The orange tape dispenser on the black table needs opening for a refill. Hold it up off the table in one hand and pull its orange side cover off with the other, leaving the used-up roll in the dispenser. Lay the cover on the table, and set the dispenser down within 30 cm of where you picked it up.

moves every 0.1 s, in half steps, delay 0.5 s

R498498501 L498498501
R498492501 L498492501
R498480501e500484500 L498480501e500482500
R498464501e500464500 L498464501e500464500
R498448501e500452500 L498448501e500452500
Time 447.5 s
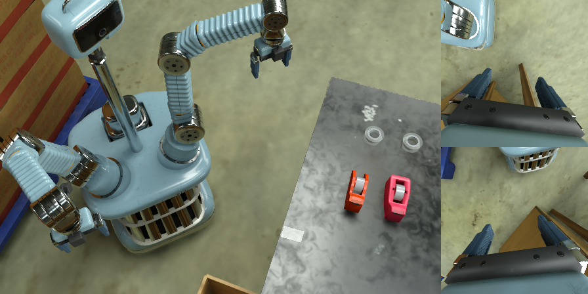C560 R398775341500600500591500542094e351751395 L523768473500600500591500542094e452746472

R498440501e505454496 L498440501e506454501
R500444500e505456496 L500444503e506454501
R501450502e502454499 L500450503e503454500
R500452503e500454500 L498452501e500454500
R498452501e498454501 L500452500e500454500
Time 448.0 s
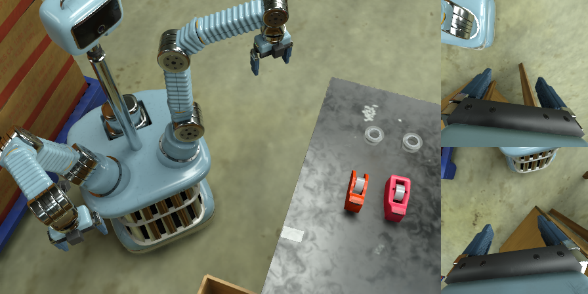C560 R398770341500600500591500542094e351748395 L523764473500600500591500541094e452743472

R498456501e498454501 L498456501e497454500
R498464501e494452505 L498464501e492454499
Re495470504 Le493470498
R498492501
hold
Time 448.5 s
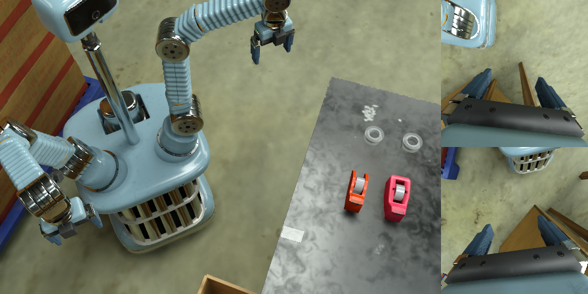C560 R398758341500600500591500542094e352736395 L523751473500600500591500542094e453731472

hold
hold
hold
L502494493499508496500
L506492479498516491500
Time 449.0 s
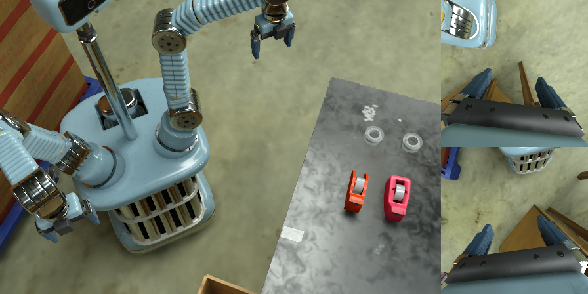C560 R398753340500600500591500542094e351728395 L523746473500600500591500541094e452723472

L513490456497534481500
L517488436497548474500
L521484422499560467500
L524480413502566462500
L525480409505568459500e473502515
L526478406508570457500e476504512
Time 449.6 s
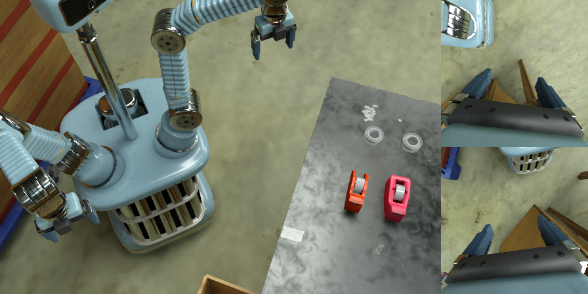C560 R398752341500600500591500542094e351728395 L524745470504600499594497535094e452723472

L526478406513568456500
L524478407517564455500
L524478407521562454500
L524482404526560453500
L526484400529558450500e502500499
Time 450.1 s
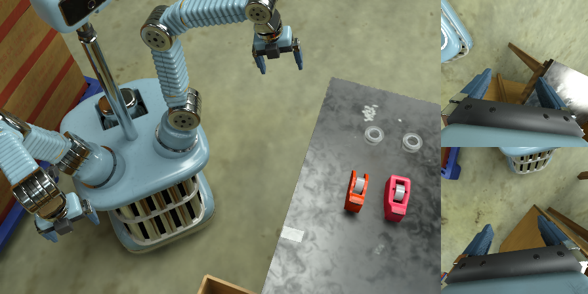C560 R398752341500600500591500542094e351728395 L530742450531595493593468483094e446724476

L527488395532554450500e508498491
L527490392534550451500e514496483
L526492390539548450500e521494478
L527490392542546447500e523496471
L527492389545544447500e528496461
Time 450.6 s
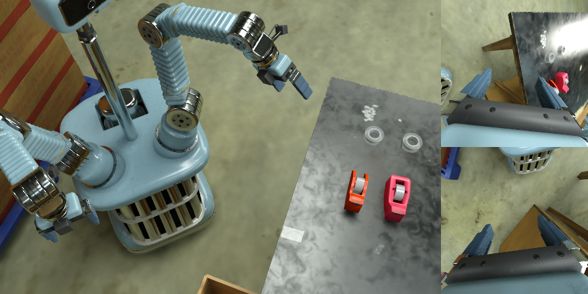C560 R398752341500600500591500542094e351728395 L537738426558580485554448433094e444724479

L527492389546538446500e529496450
L526494385549534443500e526498437
L526498387551530442500e516502422
L524500389552526444500e496506404
L522504396550520448500
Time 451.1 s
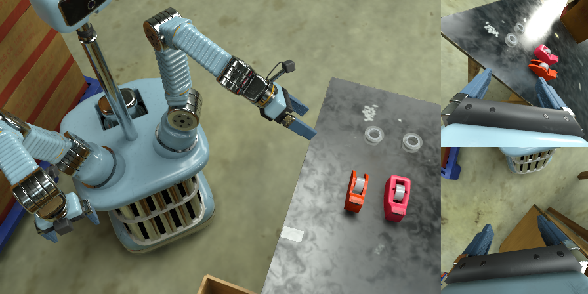C560 R398752341500600500591500542094e351728395 L544736400580557479500465406094e448723474

L519506407546516452500
L515506433533512465500
L510504458522508479500
L505500481509504490500
hold
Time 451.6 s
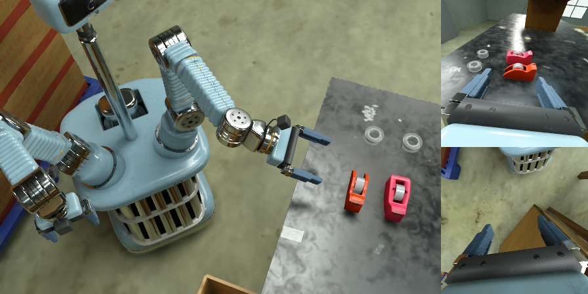C560 R398752341500600500591500542094e351728395 L550736372593527475470515406094e453723457

L500498500500500497500
hold
hold
hold
hold
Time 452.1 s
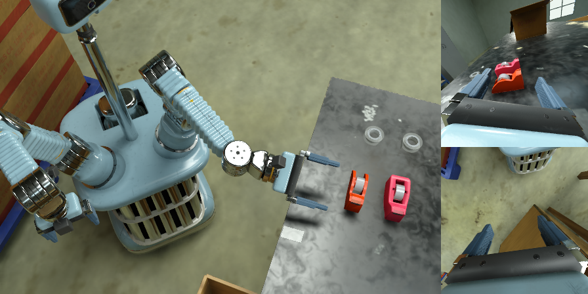C560 R398752341500600500591500542094e351728395 L553737359595512473470542414094e448727439

L500496503
L501494504
hold
hold
L500496503
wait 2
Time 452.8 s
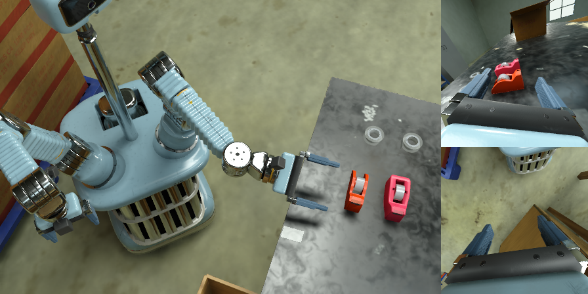C560 R398752340500600500591500542094e351728395 L553737359596511473471542414094e447727438

L509502498500502500460
L521508491500502500460
L539516481500502500462
L549522475500504500500
L556522477
L554518481
L548512483
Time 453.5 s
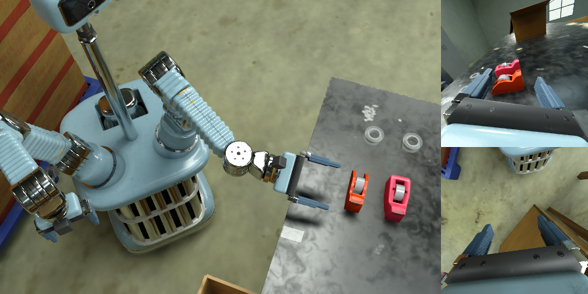C560 R398752341500600500591500542094e351728395 L554737359595511472470542414083e448727438

L541508487
L529504491
L517500496
L507498499
hold
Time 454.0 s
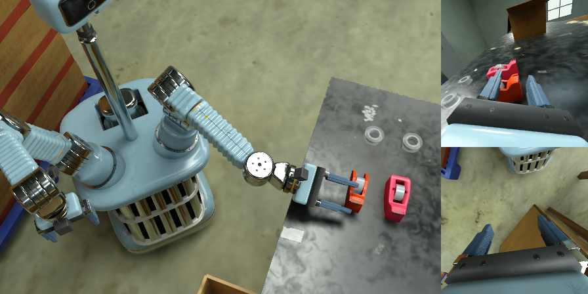C560 R398752340500600500591500542094e351728395 L567743353595512471469542415053e454731429

hold
L500496503500500500460
L498496501500500500460
L498496501500500500460
L498496501500500500466
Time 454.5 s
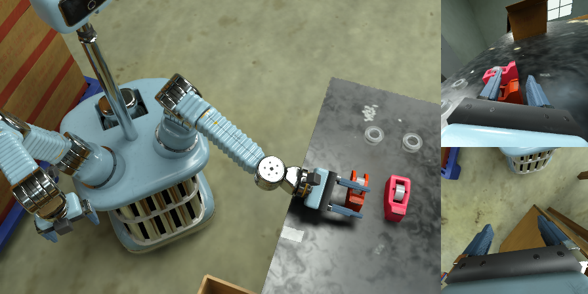C560 R398752341500600500591500542094e351728395 L572744351595512471469542415053e459734424

hold
hold
hold
hold
hold
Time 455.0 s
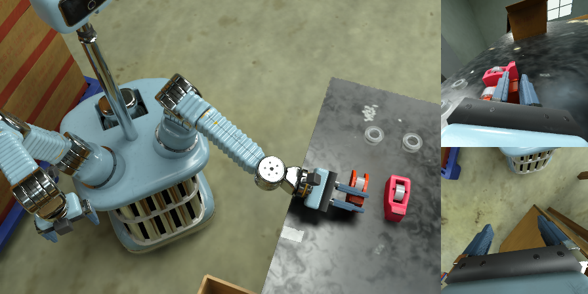C560 R398752341500600500591500542094e351728395 L572744351595512471469542415025e459734424

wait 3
R505494506497490497500 L494490502
R512490511495478494500 L488482505501502502500
R525484521490460491500 L477468506501502507500
R537478526484444487500 L465462511502502514500
R545474533480432485500 L444462518499502521500
R549472534476426486500 L424470521500504528500
R551472536471426487500 L411478524500504534500
R549472534470428489500 L408486524498502538500
